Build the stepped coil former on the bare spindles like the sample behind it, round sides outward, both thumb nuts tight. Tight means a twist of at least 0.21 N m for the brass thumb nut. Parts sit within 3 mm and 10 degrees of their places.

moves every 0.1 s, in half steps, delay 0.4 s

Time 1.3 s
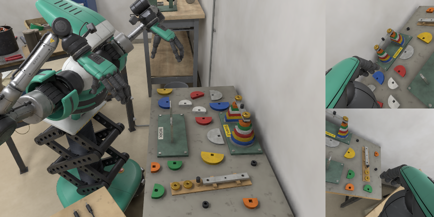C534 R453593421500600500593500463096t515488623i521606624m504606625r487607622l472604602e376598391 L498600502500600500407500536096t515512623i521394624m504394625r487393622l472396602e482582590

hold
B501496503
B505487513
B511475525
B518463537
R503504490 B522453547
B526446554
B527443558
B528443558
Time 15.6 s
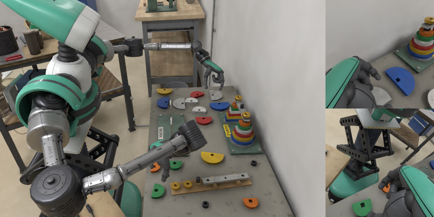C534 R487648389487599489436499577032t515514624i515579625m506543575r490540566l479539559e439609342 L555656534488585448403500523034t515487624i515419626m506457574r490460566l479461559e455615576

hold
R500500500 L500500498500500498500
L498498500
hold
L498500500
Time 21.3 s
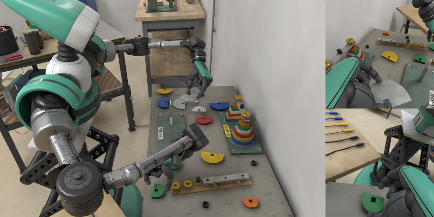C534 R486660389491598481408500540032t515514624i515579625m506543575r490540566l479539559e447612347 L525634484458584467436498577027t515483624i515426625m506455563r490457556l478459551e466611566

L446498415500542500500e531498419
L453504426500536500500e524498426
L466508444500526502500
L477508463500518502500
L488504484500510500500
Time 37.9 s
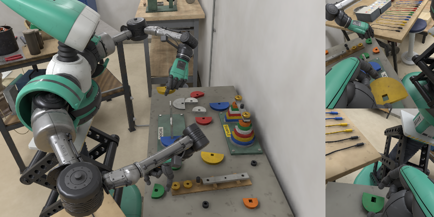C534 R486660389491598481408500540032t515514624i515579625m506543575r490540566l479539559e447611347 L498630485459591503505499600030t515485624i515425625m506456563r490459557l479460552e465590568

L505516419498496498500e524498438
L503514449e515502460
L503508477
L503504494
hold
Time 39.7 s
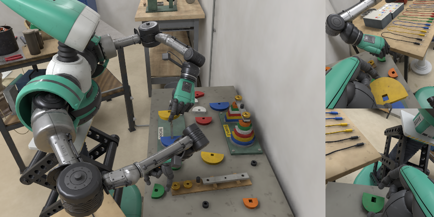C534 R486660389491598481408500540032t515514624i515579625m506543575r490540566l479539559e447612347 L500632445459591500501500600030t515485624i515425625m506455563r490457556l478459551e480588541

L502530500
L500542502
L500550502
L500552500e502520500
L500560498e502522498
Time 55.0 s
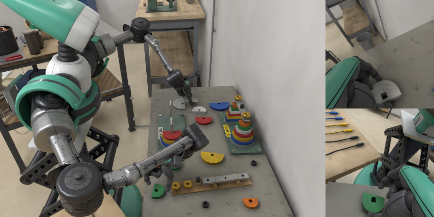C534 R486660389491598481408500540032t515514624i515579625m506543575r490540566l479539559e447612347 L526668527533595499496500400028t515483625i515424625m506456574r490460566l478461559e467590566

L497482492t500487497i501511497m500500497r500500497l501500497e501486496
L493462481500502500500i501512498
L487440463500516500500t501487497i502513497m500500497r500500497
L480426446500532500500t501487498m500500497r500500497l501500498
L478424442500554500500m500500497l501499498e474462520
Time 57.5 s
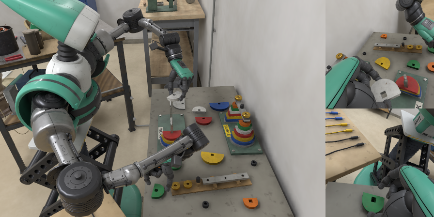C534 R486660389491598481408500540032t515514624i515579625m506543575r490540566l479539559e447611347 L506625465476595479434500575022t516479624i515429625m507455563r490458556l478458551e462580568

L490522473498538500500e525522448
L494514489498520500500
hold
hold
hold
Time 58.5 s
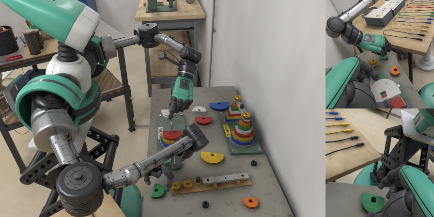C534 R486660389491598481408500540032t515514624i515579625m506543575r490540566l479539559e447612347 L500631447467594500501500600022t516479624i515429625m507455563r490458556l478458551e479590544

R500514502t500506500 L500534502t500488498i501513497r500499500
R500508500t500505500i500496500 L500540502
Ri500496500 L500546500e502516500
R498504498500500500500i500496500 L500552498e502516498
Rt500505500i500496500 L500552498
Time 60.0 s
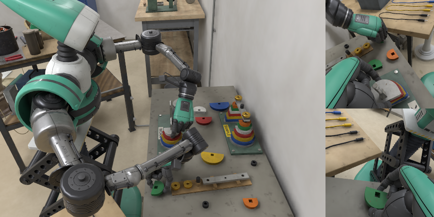C534 R486666391492598481409500541019t515523624i515570625m506543573r490540564l478539558e448614348 L501653446469595507501493600024t515482625i515429625m507455563r490457556l478458551e481597540

R517452566500552500500t500506499i500493499m500500497r500501498 L549480562499480504500i501495500r500501505l500501504e487492540
R519450566502554500500t500508499i501492499m500500497r500501498l500501498 L536486584499466504500i500499500m500500506r500501503l500501503e472490575
R517450566502554500500t501509499i501491499m500500497r500501498 L521494608497448506500m500500506r500500502l500500502e449492612
R515446565500554500500t501510498i502490498m500501498r500501498l500501498 L509500622493434511500i500501500r500500502e427496629
R514446561500554500500t501511498m500501498 L500510629491428511500r500499503l501500502e409502630
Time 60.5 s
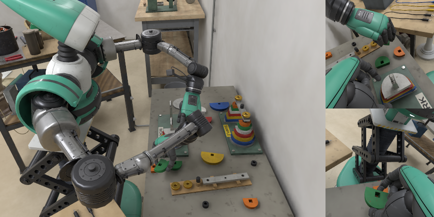C534 R490654407486598484424500565019t515522624i515570625m506543568r490540560l479540554e454610351 L510648451469595507499492600033t515486625i515420625m507456566r490458558l478460553e481596540

R516444560500554498500t500513498i501487497r500501499l500501499 L496514630491426509500r500500502e390504622
R516448560502554498500m500501499r499501499 L494522628491426507500r500500502l500500502e381508605
R514454561502552500500t501512498 L493528626489428508500e377514588
R514464557500548500500 L493534622489428506500r500501501l500500501e376516570
R513476553500542500500 L492536618488430504500r500501501
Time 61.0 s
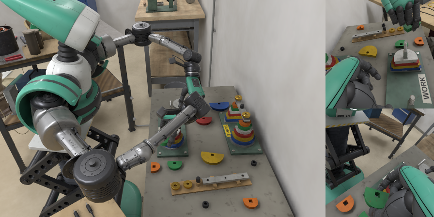C534 R495641424480598492463500593018t515523624i516569625m506544564r490542557l478541552e456607352 L515648478464592486453495588035t515488624i515419626m507456574r490459563l478460557e466595568

R512490545502532500500 L492534602490438501500m500500501
R509500537502524500500t500511498i502489498r500501499 L493530584492450501500
R505504523500518500500t500510498i502490498 L496522557494464501500
R504506514500512500500t500505499i501494499 L497516537496476501500
R503504508500506500500m500499501r500500501l501499501 L499508518498488500500
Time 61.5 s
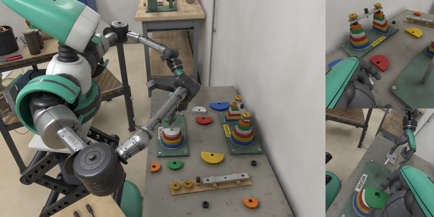C534 R499631440479598501507500600019t515523624i515569625m506545563r489542556l478542551e458603353 L513655509479587456409499541035t515488624i515419626m507456574r490459565l478460559e433599589

Rm500499502r500499502
R500500500l501499502
Ri501494499m500500502
R498500498502500500500 L500496500
R497502496512496502500e489504491 L502478502502502498500
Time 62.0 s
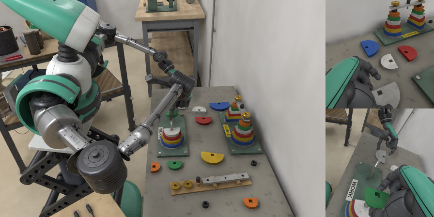C534 R500631446479598504521500598019t515523624i515569625m506545563r490543556l478542551e460603355 L512660523494585447401500512035t515488624i515419626m507456575r490460566l478460559e419601592

R499508494521492505500 L506456503501508496500t500498500i500502500
R499516494517494504500 L515432508502518488500t500496500i500504500m500500499
R497526496 L524418513503528479500t500498500i500502500m499500500
R500536500 L530416516502534473500t500498500i500502500
R500544500 L530424516500538472500t500493499i500507499m500500498r500500499l501500499
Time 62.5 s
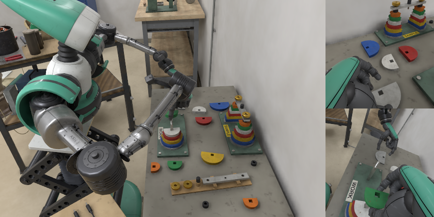C534 R500631446478597507520497598019t515523624i515569625m506544565r490542558l479541553e459603354 L512659523494585447401500513035t515488624i515419626m507456575r490460566l478460559e419601592

R500550500 L530434514496538472500t500497500i500503500m501500500r500500501l501501501
R500548498 L532440514494540471500t500496500i500505500r500500499l501500500
R500544500 L530448514492540471500t500499500i500500501m500500501r500500501l500500501
R500538498t500503500i500495499r500500501 L530452512488540471500t500497500i500503500
R498522498t500501500i500498500r500500501 L530456510484542474500t501492499i501508499m500500498r500500498l500500499
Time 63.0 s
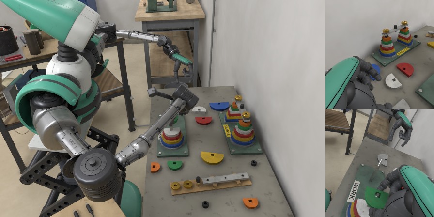C534 R500639446476596514518490598019t515523624i515569625m506544565r490542558l479541553e456608353 L518640527496587451408517536029t515484624i515423625m506456574r490460566l478460559e421599592

Rt500499500i501500500r500500499 L530460510482542474500t500501500i500502499m500500501r499500500l500501500
Rt500498500i501500500r500500499 L530464510480542474500t500497499i500505499m499500500r500500499l500500499
R502502500t500496500i500501500 L529466508479542477500t499500500i499498500m500500501r500500501l500500501
R512492498t500495500i500502499 L529470504477544481500t500497500i500503500
R530478498e518488512 L529476504475542483500t500500501i500499501
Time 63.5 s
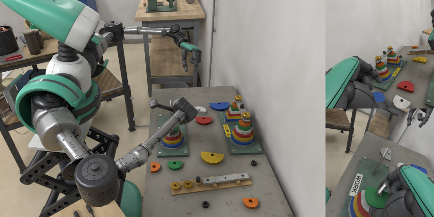C534 R500648446476596514518490598019t515524624i515571626m506544565r490542559l479541553e455611352 L526626530499583444434541563020t515478624i515429625m506456574r490460566l479461559e432598589

R559468502t500491500i500507499m500499503r500500502l500500502e536488529 L523486503478536489500t500499500i500502500
R578466511t500493500i500508500m500499505r500498503l500500503e551488545 L516492502483526492500t500494499i500506499m500500498r500500498l501500498
R575472528498502500500m500500506r500497504 L508496501491514495500t500499500i500499500m499500500r500500501l501500500
R557482545498508502500m500500505r500498504l500500503 Lt500501500m500500501r500500501
R534490570499522504500m500500504r500499503 Lt500503501r500500501l500500501
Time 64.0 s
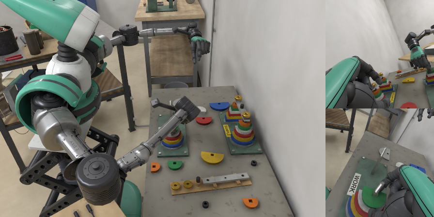C534 R503647446476596514518490598024t515520624i516573625m506544565r490542558l479541553e457611353 L533617531490572431471564571016t515476624i515432625m507456574r490460566l478461560e452602580

R516496589501536506500r500500502
R500500605501552508500r500500502l500500501e522484527 L498498500
R490506615502564512500e520476528
R480510618506568513500e523472533
R476514616508568511500r500501501l501499502e526476545
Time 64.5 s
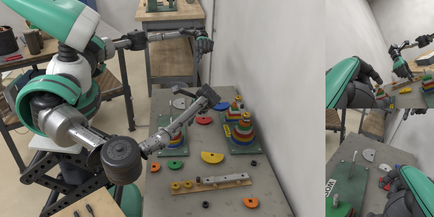C534 R519641455475596515525492597034t515513624i516581625m506543573r490539563l478541557e469609366 L535616531484566427483571568016t515475624i516431625m506457574r490460566l479461560e461605572

R472522617508570511500e531504560
R474524619510570511500l500499501e533524580
R474534617514572510500l500499500
R475542609513570508500
R476548592513562504500
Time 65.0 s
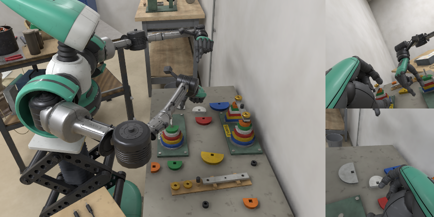C534 R517643481476593528567495574034t515513624i516581625m506543574r490539565l478540558e475603376 L535616531484567427482571568017t515475625i516431625m507456574r490460566l479461560e461605573

R480550571512552502500
R486542546510538501500e497534565
R490530528506526499500
R496516513502514500500
R497508505
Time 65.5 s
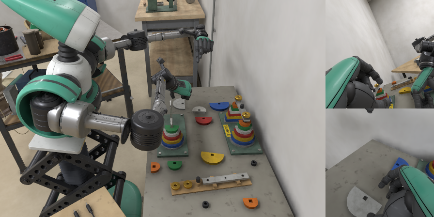C534 R511653513492587548599500517034t515513624i516581625m506543574r490540566l478539559e482613400 L535616531484567427482571568017t515475625i516431625m507456574r490460566l479461560e461605573

hold
hold
R502510500
R504522501
R502528500
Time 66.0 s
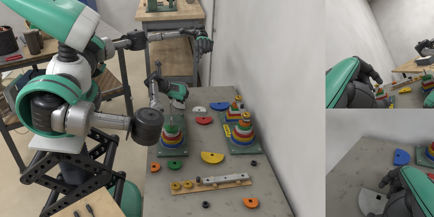C534 R510660520502585553600500496034t515513624i516581625m506543574r490540566l478539559e481618410 L535616531484567427482571568017t515475625i516431625m507456574r490460566l479461560e461605573

R500528500t500503500i500497500
R500522500t500505500i500495500
R500516500
Rt500504500i500496500
Rt499504500i499496500
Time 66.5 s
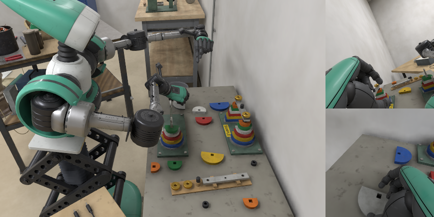C534 R510663520502585553600500496034t515513624i516581625m506543574r490540566l478539559e480620410 L535616531484567427482571568017t515475625i516431625m507456574r490460566l479461560e461605573

hold
Rt499504500i499496500
Rt499504500i500496500
Rt499504500i500495500
Rt499499500i500498500
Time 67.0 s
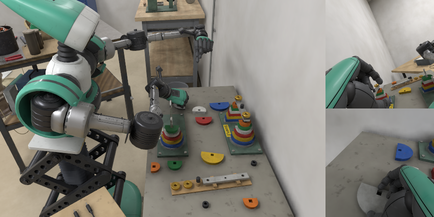C534 R510666520502585553600500496028t516516624i516577625m506543574r490540566l478539559e480622410 L535615531484567427482571569017t515475625i516431625m507456574r490460566l479461560e461605573

Rt499505499i500495499
R500500500t499510498i501489498m500500497r500500497l501501498
R500494500t500515497i502485497
R500482500m500500497r500500497l501501497
R498472500i501485497m500500497r500500497e504482499
R498470500m500500497r500500497l500500498e506480499
R500474498m500500497r500500497l500500498
R500486500
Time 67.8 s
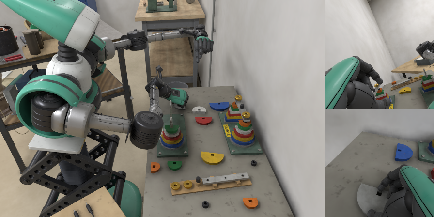C534 R511666520502585553600500496026t516518624i515575625m506543572r490540564l479540558e480622410 L535616531484567427482571568017t515475625i516431625m507456574r490460566l479461560e461605573

R500492500m500500497r500501497l500501498
hold
hold
R502486498502500500500m500501497r500501498l500501498
R504470497504500499500
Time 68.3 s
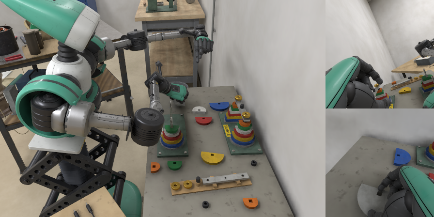C534 R510660520502585553600500496026t516518624i515575625m506544568r490540560l479540555e481618410 L535616531484567427482571568017t515475625i516431625m507456574r490460566l479461560e461605573

R507452493508498499500
R512440486512494500500m500501499r499501499l500500499e504480467
R521432479520490499500e501482449
R528430472526490500500e495492438
R534436467533488502500e488504431 L500500498
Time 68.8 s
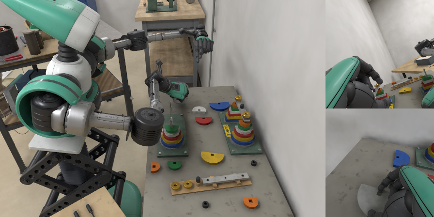C534 R511658520502584553600500496026t516518624i515575625m506544564r490541557l478541552e481618410 L535616531484567427482571568017t515475625i516431625m507456574r490460566l479461560e461605573

R537442465537486503500e484508430
R541450462537486503500 L499500494
R543458460537486503500 L498502488498500500500
R543466460537486503500 L498502482e496516501
R541474462537484505500 L499504476498500500500e496520501
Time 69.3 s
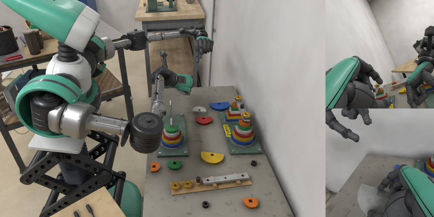C534 R516640515497572569600500504027t516518624i515575625m506545563r490542556l478542551e480615397 L535616531484567427482571568017t515475625i516431625m507456574r490460566l479461560e461605573

R541480464537486507500 L498504468496500499500e496522501
R541484464533488506500e493494477 L497506466496500499500e496522501
R534486471527492504500e492508489 L498504468496500499500e496520499
R525494478519494503500e492522497 L498504472496498499500e496518499
R511498490510496503500e494518501 L497502478e498514498
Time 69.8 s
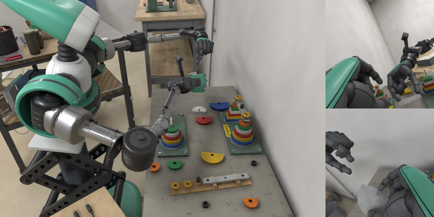C534 R527629506484546587598500518027t516518624i515575625m506545563r490542556l478542551e476617382 L535616528484566426482571568017t515475625i516431625m507456574r490460566l479461560e460607573

R502498498e498506500 L498502486e498510498
R498498500502500500500 L499502492498500500500
L500500498
hold
hold
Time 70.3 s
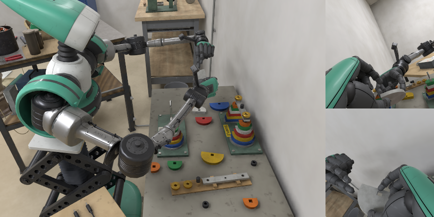C534 R534626500476526593597500525027t516518624i515575625m506545563r490542556l478542551e474619379 L535618520485564424483574565017t515475625i516431625m507456574r490460566l479461560e459612573

L497506490t500499500i500501500
L496514482500502498500t500496500i500502500e499520494
L497520476t500496499e501530490
L496520474t501490498i501508498m500500498r500500498l500500498e501530490
L497516478t500496500i500504500m499500500r500499500l501500500e499522492
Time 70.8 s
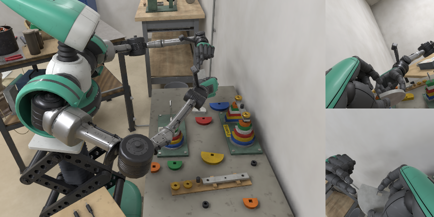C534 R534626500476526594597500525027t516518624i515575625m506545563r490542556l478542551e474619379 L535618519485563424483574565017t515475625i516431625m507456574r490460566l479461560e459613572

L496510484i499503500r500500501l500500501e499516494
L497506490t499500501i499501501m500500501r500500501l500500501e499512496
L499504494t500497500i500503500e501510496
Lt500496500i501504500
R500498500 Lt500496500i501505500
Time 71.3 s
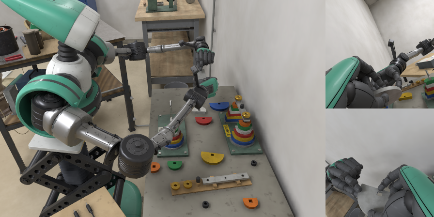C534 R534626500476526594597500525027t516518624i515575625m506545563r490542556l478542551e474619379 L534623513485563424484575565006t516468624i516436625m506457574r490460565l479461559e459619570

Lt500496500i500504500
Lt500496500i500504500
Lt500496500i500505500
Lt500499500i500501500
Lt501491497i502509497m500500498r500500498l501500499
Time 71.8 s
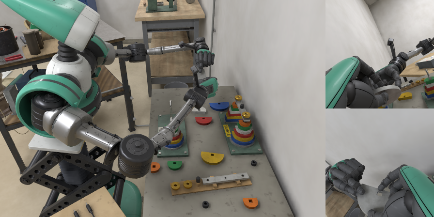C534 R534626500476526594597500525027t516518624i515575625m506545563r490542556l478542551e474619379 L534623512485563424484575565001t515465624i516441625m506457574r490460566l478461560e459621570

Lt501483493i503517493m500500497r500500497l501500497
Lt502478490i504521490
Lt502479491m500500497r500500497l501500497
Lt502478491i504522490m500500497r500500497l501500497
Lm500500497
Rt501513498i502487498m500499501 Lm500500497r500500497l500500498
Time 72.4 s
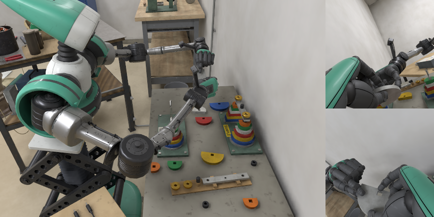C534 R534626500476526594597500525027t515518624i515575625m506545563r490542556l478542551e474619379 L534623512485563424484575565000t516462624i516443626m506456573r490460565l479461559e459621570

Rt500505499i501495499m500499505r500498502l501498502 Lm500500497l500500498
Rt500497500i500504500m500498510r500499505l501498506
Rt500493500i500508500m500500508r500498509l501498508 Lt502479491m500500497r500499498l500499498
Rt500492500i500509500m500500506
Rt500495500i500505500m500500503
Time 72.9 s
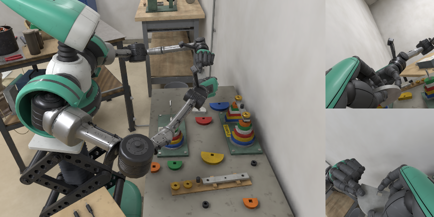C534 R534626500476526594597500525027t515518624i515575625m506545563r490542556l478542551e474619380 L534624512485563424484575565000t516461624i517444625m507456568r490460561l479461554e459621570

Rr500500502 Lm500499498r499499498l500499499
hold
hold
Lr500498499l500499499
R500498498
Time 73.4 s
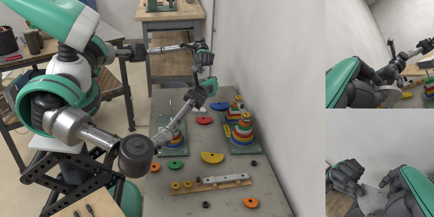C534 R534626500476526594597500525036t515512624i515582625m506544573r490540565l479539559e474619379 L534624512485563424484574565000t515461624i517444625m507456565r490459558l479460552e459621570

R499494496
R502488488
R504480473
R505472449496496501500t500503500i500497500
R505464421494490499500t500508500i500492500m500500499r500501499l500500499 Lt504479492
R500466399485478496500t500505500i500495500m500500501r500501500l500500501
R491476390477462491500t500501500i500499500l500500501e486492470
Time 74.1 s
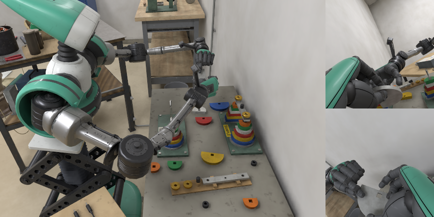C534 R535624498476526594597500525037t515511624i515582625m506543574r490540566l479539559e474619379 L534624512485563424484574565000t515460624i517444625m507455563r490457556l478458550e459621570

R481486396470448484500t500504500i500496500m499500500l501500500 L498498502504502499500
R473494409467438478500t500501500i500498500m500501500r500499500 L499498506516506498500e511492492
R469504420466432474500t500506500i500495500 L499496508530510496500
R464510426468430470500i500495500 L495498511544514496500
R458516429471430468500t500509500 L493500511550516493500
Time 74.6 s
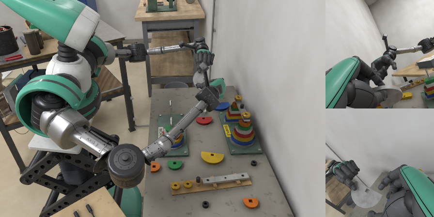C534 R534618478463536586592500539029t515516624i515577625m506543574r490541566l478539560e469619370 L534623512485563424484574565000t516460624i517444625m507455563r490457556l478458550e459621570

R452522432475430465500t500504500i500495500 L491502509551520491500
R446526433481428464500t500504500i500495500m500499500e504480501 L489506508553522489500
R444528431487428463500t500503500i500495500e496486488 L487508506553522489500
R440532432491428463500i500497499 L485510506551520487500
R436536434495428462500t500501500i500499500 L483512506550520485500
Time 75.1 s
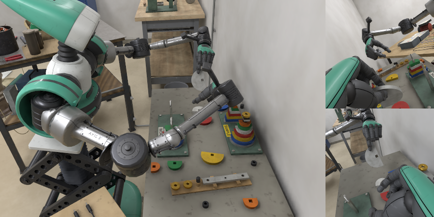C534 R524621452439570537550499586018t515524624i515571625m506544574r490540566l479539559e473613373 L533625516480585450495550587000t516460624i517443625m507455563r490457556l478458550e464615567

R435538436501426465500t500499500i500502500 L482514504550522483500
R435540440506424471500 L482518502550522481500
R436542444509424475500t500497500i500504500e471508466 L482522502550520481500t505480491
R439542450509424477500e471490464 L480522505548518481500
R442544460510424483500t500496500i500504500e475476465 L480524505548516479500
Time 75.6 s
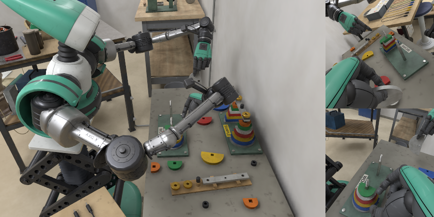C534 R510631433457590496489499599012t515527624i515566625m506543574r490540566l479539559e471611369 L529628519485599498516504599000t516460624i517443625m507455563r490457556l478458550e468606565

R443544468510422486500e482472474 L480528505547516477500
R446548475511420492500t500495500i500504500e490476483 L478536505547516477500
R451548483509420495500e497470492 L478538505547516477500
R456550488508424497500t500496500i500504500e504466499 L478548505547514477500
R463550493504432499500e509472505 L477558507545512476500
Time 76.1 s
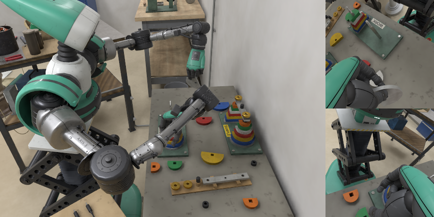C534 R495642420485598484429500570019t515523624i516571625m506543574r490540566l479539559e463611360 L526634522505590542529458586000t516460624i518444625m507455563r490457556l478458550e468602565

R473546498502448500500t500498500e509486509 L477566507541512476500
R484538500502470500500e507500507 L477570507535510479500
R492522501502486500500 L480562505526508484500
R496512501 L484552502517504490500
L492530501509502493500
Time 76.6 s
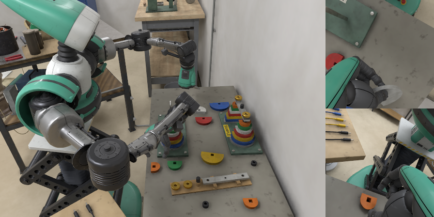C534 R485653416498599486401500516026t515518624i515575625m506543574r490540566l479539559e462604358 L522644525527565571526424559000t517460624i518444625m507455563r490457556l478458550e467604566

hold
hold
hold
L500500500
R500502500 Lt504481492i502521490
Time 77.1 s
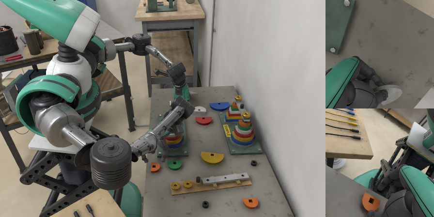C534 R483659416500599486400500501027t515517624i515576625m506543574r490540566l479539559e463604358 L518658526539543581518410539000t517460624i518444625m507455563r490457556l478458550e466609566

R500512498 L500508500t504483494i502519492
R500524498498502500500 L500514500t504485495i501518493
R500532498 L500516500t503486495i499517493e500498500
R500532498500502500500t500503500i499498500 L500514500t503489496i501512495
R500526498t500505500i499495500 L500508502498500502500t501495499i501504499
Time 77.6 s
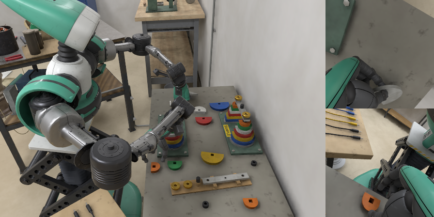C534 R483659416500599486400500501027t515517624i515576625m506543574r490540566l479539559e463604358 L518658526539544581518410540000t517460624i518444625m507455563r490457556l478458550e466609566

R500518498t500505500 L498504502496500503500t499499499i502500500
R500508500t500505500i500495500 L501502504491500505500t499500500i501499500
Rt500504500i500495500 L501504506485500508500t500499500i501501500
Rt500504500i500495500 L503502506479500509500t500499500i501501500
Rt500505500i500495500 L503502506475500511500t500502499i500499499
